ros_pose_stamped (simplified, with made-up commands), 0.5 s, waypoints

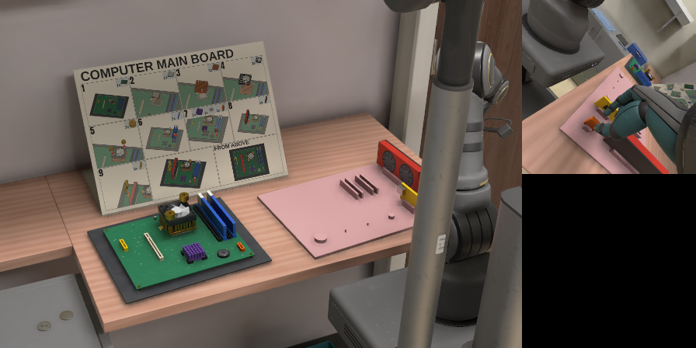R 308 -128 938, 0 0 -100, -9 100 0, 9, tips 13 24 104, 13 54 105, 5 37 62. Base. Camera -859 780 1831, 78 -34 -52, -40 -92 1
pose: {position: {x: 0.3082, y: -0.1281, z: 0.9383}, orientation: {x: -0.043, y: 0.999, z: 0.001, w: 0.001}}
gripper: {position: 0.0092}
thumb: {thumb_x: 0.0126, thumb_y: 0.0237, thumb_z: 0.1045}
index: {index_x: 0.0128, index_y: 0.0545, index_z: 0.1051}
middle: {middle_x: 0.0052, middle_y: 0.0365, middle_z: 0.0621}
base: {forward: 0.0000, left: 0.0000, turn_left: 0.000}

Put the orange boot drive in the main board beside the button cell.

pose: {position: {x: 0.3089, y: -0.1268, z: 0.9126}, orientation: {x: -0.039, y: 0.999, z: 0.004, w: -0.003}}
gripper: {position: 0.0087}
thumb: {thumb_x: 0.0127, thumb_y: 0.0240, thumb_z: 0.1046}
index: {index_x: 0.0123, index_y: 0.0545, index_z: 0.1052}
middle: {middle_x: 0.0051, middle_y: 0.0365, middle_z: 0.0622}
base: {forward: 0.0000, left: 0.0001, turn_left: 0.000}
